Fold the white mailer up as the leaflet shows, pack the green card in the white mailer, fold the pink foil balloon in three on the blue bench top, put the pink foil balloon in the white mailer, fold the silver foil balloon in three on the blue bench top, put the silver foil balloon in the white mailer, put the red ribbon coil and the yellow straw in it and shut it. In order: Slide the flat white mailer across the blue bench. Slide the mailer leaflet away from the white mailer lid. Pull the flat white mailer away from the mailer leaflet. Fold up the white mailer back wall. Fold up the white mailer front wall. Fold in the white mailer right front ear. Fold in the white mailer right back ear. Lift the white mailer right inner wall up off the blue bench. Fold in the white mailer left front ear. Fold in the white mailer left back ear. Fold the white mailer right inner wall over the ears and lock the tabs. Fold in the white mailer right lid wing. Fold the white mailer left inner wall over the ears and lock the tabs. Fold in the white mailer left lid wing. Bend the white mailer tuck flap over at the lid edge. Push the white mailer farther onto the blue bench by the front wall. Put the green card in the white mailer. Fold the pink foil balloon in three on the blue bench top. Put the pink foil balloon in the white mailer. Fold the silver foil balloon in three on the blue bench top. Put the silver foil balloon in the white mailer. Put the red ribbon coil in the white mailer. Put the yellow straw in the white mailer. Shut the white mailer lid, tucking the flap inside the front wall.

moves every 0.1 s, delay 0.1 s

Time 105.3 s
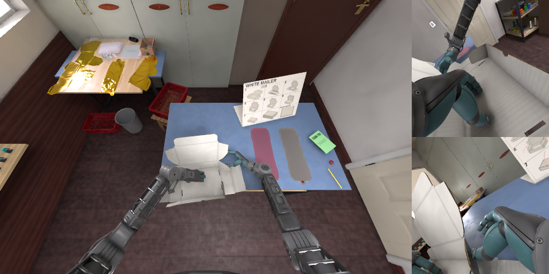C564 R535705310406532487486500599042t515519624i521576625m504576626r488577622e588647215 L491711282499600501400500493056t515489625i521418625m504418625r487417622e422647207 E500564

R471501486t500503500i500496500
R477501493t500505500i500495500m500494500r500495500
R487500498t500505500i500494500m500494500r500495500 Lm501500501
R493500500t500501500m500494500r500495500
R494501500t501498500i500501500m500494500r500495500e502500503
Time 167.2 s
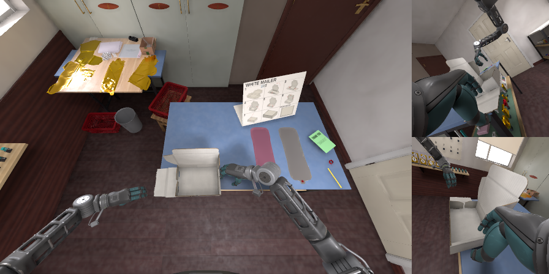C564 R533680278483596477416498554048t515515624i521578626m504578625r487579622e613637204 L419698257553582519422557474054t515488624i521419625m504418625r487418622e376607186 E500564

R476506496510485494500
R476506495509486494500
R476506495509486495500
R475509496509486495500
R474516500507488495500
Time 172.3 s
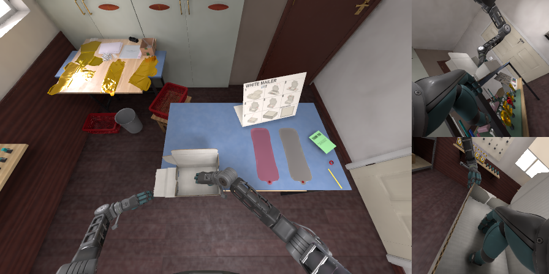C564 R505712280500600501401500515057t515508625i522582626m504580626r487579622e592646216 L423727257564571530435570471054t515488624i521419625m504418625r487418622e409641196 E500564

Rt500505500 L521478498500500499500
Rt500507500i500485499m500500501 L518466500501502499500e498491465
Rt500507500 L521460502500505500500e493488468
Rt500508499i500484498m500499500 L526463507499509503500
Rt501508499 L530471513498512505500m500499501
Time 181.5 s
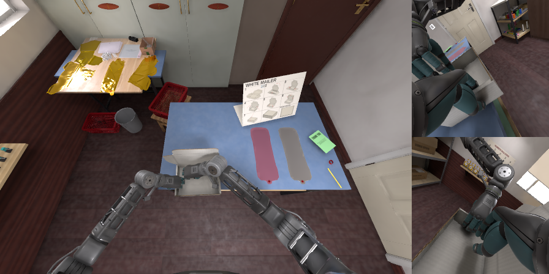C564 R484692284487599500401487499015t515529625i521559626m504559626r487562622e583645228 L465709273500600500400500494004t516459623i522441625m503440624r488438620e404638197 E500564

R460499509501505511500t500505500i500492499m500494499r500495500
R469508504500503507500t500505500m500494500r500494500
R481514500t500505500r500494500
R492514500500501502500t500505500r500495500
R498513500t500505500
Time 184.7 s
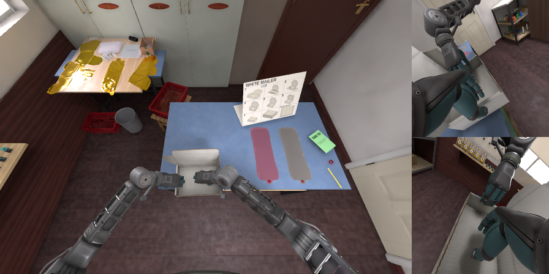C564 R506701278505600500401505514047t515516625i521579625m504578626r487578622e595644220 L466694273500600501400500495022t515472624i521434625m504434625r488433622e400636197 E500564

R502527503500486499500 Lt500501500
R500524502500490500500
R500521501500494500500
R500518501500498500500
R503519500i500502501m500504501 L500500500
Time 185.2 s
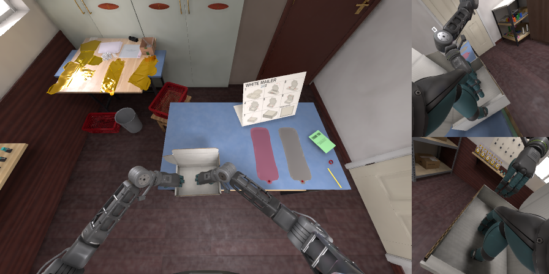C564 R507712280504600501400504494044t515516625i521576624m504574624r487579622e594643226 L466693273500600500400500495024t515473624i521434625m504434625r488433622e399635197 E500564

R505518499i499504502m500506502
Ri499505502m500507502
Ri498506502m500508502
Rt499501499i498507502m500509502
Ri498508502m500509502
Ri498509503m499510503 L499499500
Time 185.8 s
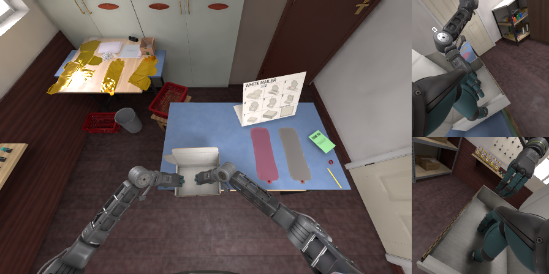C564 R506712280502600500400502494045t515515624i522574624m504575624r487579622e593643226 L466693273500600500400500495024t515473624i521434625m504434625r488433622e399635197 E500564

Ri497510503 L497498501
Rm499510503 L497498502
Rt500500501i497512502m500510502
hold
Ri497513501
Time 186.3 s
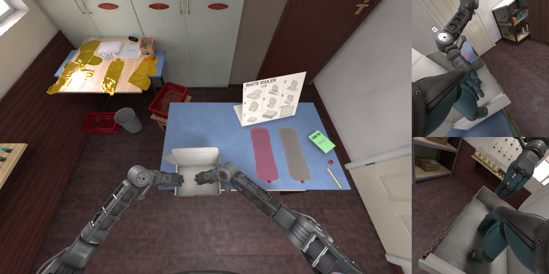C564 R506712280501600500400501494046t515515624i522574626m504579625r487579622e594643226 L466693273500600500400500495024t515473624i521434625m504434625r488433622e399635198 E500564

Ri497514501
hold
R504515498t500505500i499502501m500497501r500495500 L495494500500499500500t500508500i500492500m500491500r500492500
R504506496i499499500m500496500 L489484501498496498500
R506499495m500495500 L486480502497492496500
R511496495m500494500 L488487504495488495500
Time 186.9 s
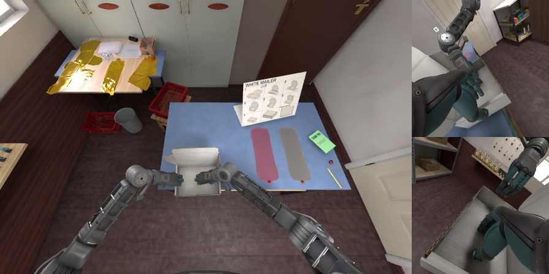C564 R507711279502600500400502494044t515518625i521576626m504580626r487575622e594643226 L464689274501600499400501492035t515478624i521428625m504428625r488428622e397634197 E500564

R513498497t501505499i500496499m500499499 L492495505494485494500
R508505501t500501500i501499500m500497500 L492498507494484493500
R501510503 L491498507494484493500
R499513503t500498500 L490499507494484493500
R502516503 L491499507494484493500e508504490
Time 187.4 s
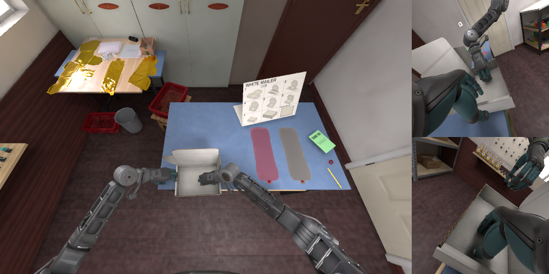C564 R511712279504600500400504495035t515521624i521570625m504573625r487574622e597642225 L459685276514599491406510466040t515480624i521426625m504425625r488425622e397633192 E500564

Ri499507502 L492498507494484493500
R505515501i499509502m500504502 L492498507494484493500
Ri498510502m500505502 L491498506494484493500
Rt498500500i498511502 L491498505494484493500
Ri498512502m499506502 L491498505494485494500
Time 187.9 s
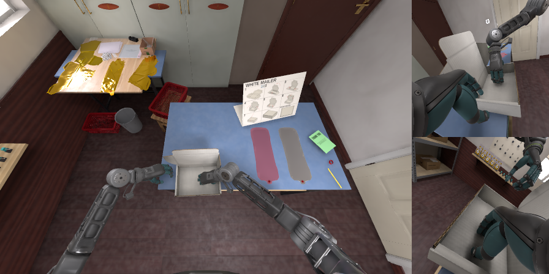C564 R510712280503600500400503495034t516520624i521568624m504571624r487574622e596642226 L455684280530594486423516439040t515480624i521426625m504425625r488425622e401635187 E500564

Rt498500500i499513502 L491498505494485494500
Rm499506502 L491498506494484493500
Ri500512503m500505503 L491498505494484493500
Ri500511503 L491498504494484493500
R505516496 L491498504494484493500
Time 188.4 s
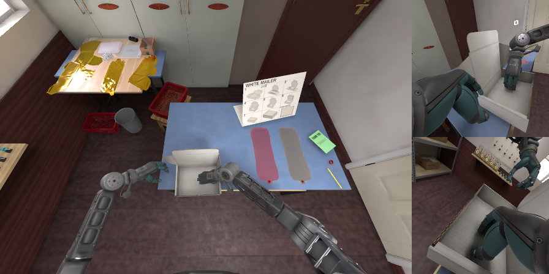C564 R510712280502600501400502495038t515520624i520573624m504574625r487574622e596642225 L451683283546588487446516417040t515480624i521426625m504425625r488425622e405636182 E500564

L492499504494484493500
Rt501500500i501506501 L492499504494484494500
Rm499502501 L492498504494485494500
Ri501503500 L491498504494485493500
Ri501502500m499501501 L491499504494484493500e514504493
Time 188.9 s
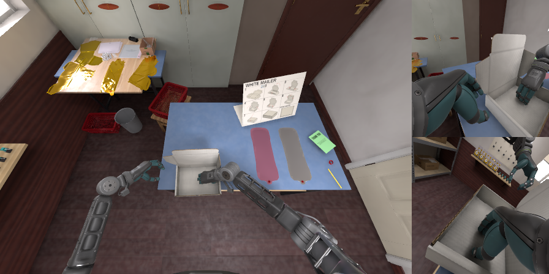C564 R510711281501600501400501495041t515520624i520578626m504575626r487574622e596642225 L447681286560580493474511404040t515480624i521426625m504425625r488425622e410637178 E500564

Ri501501500 L492499505494484493500e515504494
Ri501500501 L493499507494486492500
Rm499501501 L494500514495488490500t500497500i500501500r500501500
Ri501499501 L496501526497492488500t501493499i500504499m500501500
Ri501499501 L499502537499496485500t500498500i500501500m500500501
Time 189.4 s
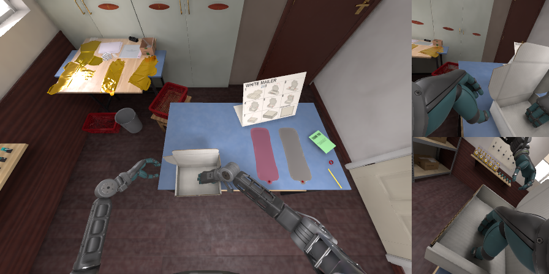C564 R509712281501600501400501495040t515520624i521577626m504574626r487574622e596642225 L443680291572570503502502400039t515480624i521426625m504425625r488425622e416639177 E500564

Ri501498500 L500503544500499483500t500502500m500501500
Ri501497500 L504504542501500483500
Rm500501500 L511505535501500486500m500501500
Ri501496501m500501501 L521507521500500490500
L533508505
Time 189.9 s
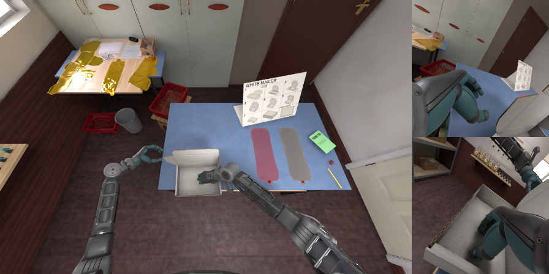C564 R509712281501600501400501495039t515520624i521576625m504573625r487574622e596643225 L445681313589546505505501400038t515479624i521427625m504426625r488426622e420646199 E500564

Ri501496501m500502501 L532508495
Ri500495500 L519505494
hold
Ri500494500
Ri500494500
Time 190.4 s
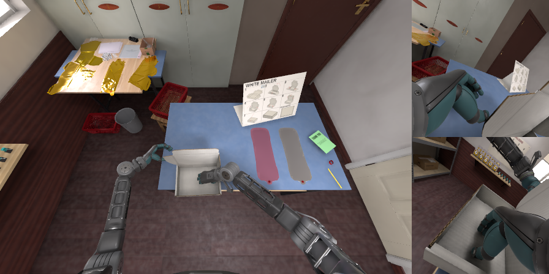C564 R509712281501600501400501496039t515520624i521576626m504573625r487574622e596643225 L456683314590543505505500400038t515480624i521427625m504426625r488426622e425647200 E500564

Ri500494500
Ri500493500
L502502497
Ri500492500 L502503496
Rm501503501 L502502497
hold
Ri500491499
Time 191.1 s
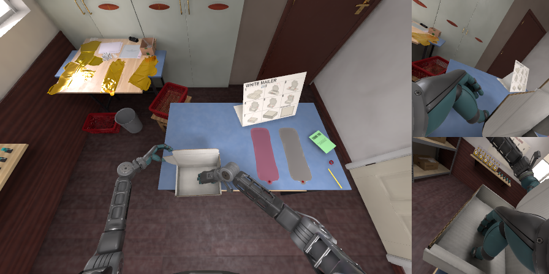C564 R509712281501600501400501496039t515520624i521575626m504573625r487574622e596643225 L456684313590543505505500400038t515480624i521427625m504426625r488426622e425647200 E500564

Rm500503500
R509518494 L502501491
R509520494 L502501481
Ri500491500 L503502475
R510520494 L504502477
L505501481t499503501
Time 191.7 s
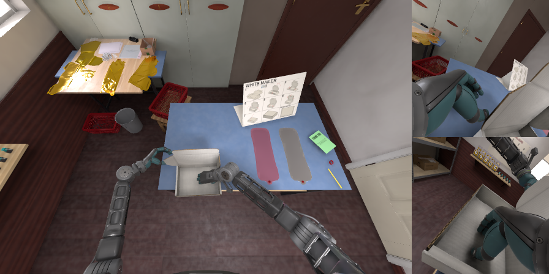C564 R509712281501600501400501496040t515519624i521574625m504574625r487574622e596643225 L457684308590543505505500400035t516477624i521427625m504426625r488426622e426647194 E500564

Rm499501501 L507501484t499504501
Rt500503500 L510501486t500508502e497497487
Rm499500501 L512502488i500501500m500502500r500501500e494496489
L513502490t500510502e495497493
Rt500504500i499493500m500500501 L515502492500503499500t500507501m500501500r500501500
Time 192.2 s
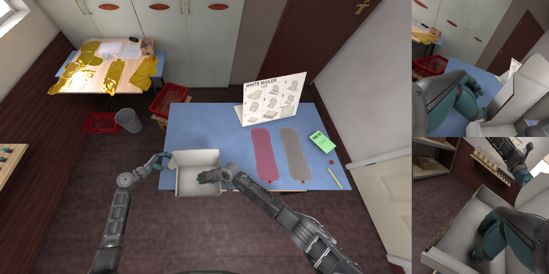C564 R508712281501600501400501496040t515518624i521572625m504574625r487574622e596643225 L459684301590543505506501400031t515473624i521427625m504427625r488426622e425646187 E500564

L516501495500506499500t501500500i500501500m500501500r500504500
Rt500505500 L516501497500508500500t502490498i500505499m500502499
Ri500494500m500499501 L515501499500509500500t503482496i500509498m500505499
L514501500500509500500t503479494i500511497m500506498r500504500
L514500501500507500500
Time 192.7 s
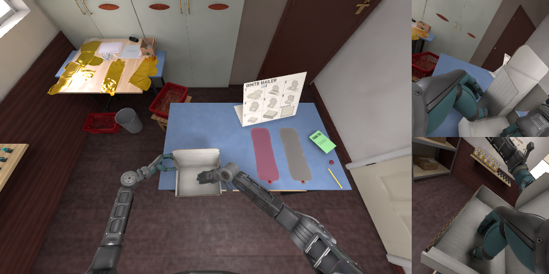C564 R508712281501600501400501495038t515520625i521572626m504574626r487574622e596643225 L466684299590543496495501400025t514471623i521432625m504430625r488431622e423646190 E500564

Ri500495500 L513500501499505500500t503482493i499511497m500504499
L512501500499504500500t503486494i499511497
Rm500499500 L511501500t503486495i500513497m500504499r500502500
Rt499503500i500496500 L510501500i500513497m500505499r500503500
Ri500497500 L508501500500499499500t503487495r500503500
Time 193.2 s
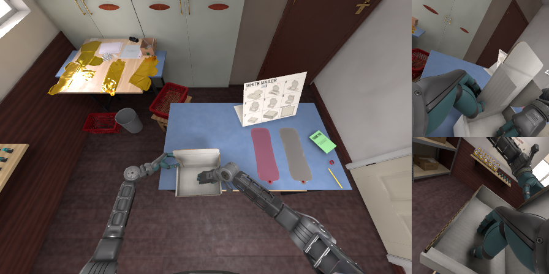C564 R508712281501600501400501495037t515521625i521571626m504573626r487574622e596643225 L469684300589543488487500401007t514459620i520436623m504436623r488434622e422646194 E500564

Lt503487495i500512497m500504500r500503500
Rt499502499 L505500499500498499500t503486495r500503500
Ri500497499 L504500499500497500500i500511497
L504500499500497500500t502486494i500511497m500503499r500503500
Ri500498500 L503500500t502485494i499512497
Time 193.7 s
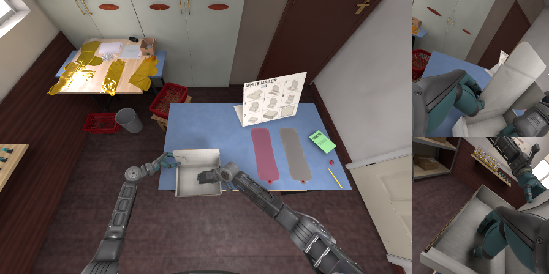C564 R508712281501600501400501495036t515521624i521572625m504574625r487574622e596643225 L470684301590543491490500400000t515456621i521440623m504441623r488439622e424646193 E500564

Rt500501500 Lt502485493m500504499r500502500
Lt502484493r500502500
Rt500500501m501498501 Lt502482492i500512496r500502500
Lt502483493
Ri499498501 Lt501492497i500506498m500502500
Rt499499500i499498501m500497501 L503501500t500501500i499500500m500499500r500499500
L502501501t500502500i500498500m500497500r500496500
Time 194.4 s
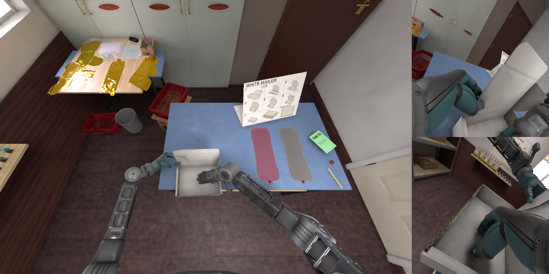C564 R508712281502600501400502495036t515522624i521573625m504575625r487574622e596643226 L469684301590543493492500400000t515457622i520442624m504442623r488443622e424646193 E500564

Rt500498500 L501501501t500504500i500496500m500495500r500494500
Rt500498500 L500501501m500497500
Ri500499501 L500501501t500499499i500499500m500501500r500499500
L494499500500498500500t500515501i500487501m500489501r500490500
L486497498500495500500t500522501m500487501
